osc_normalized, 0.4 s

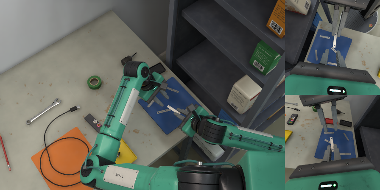R 468 275 89, 59 54 -59, 78 -57 26, 9. L 513 339 105, -8 -49 -87, -77 58 -26, 26. Camera -99 355 1279, 47 5 -88, 6 -100 -2

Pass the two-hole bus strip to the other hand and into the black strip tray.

[0.000, 0.000, 0.000, 0.000, 0.000, 0.000, 1.00, -0.065, -0.092, -0.055, -0.002, 0.003, 0.031, 0.53]
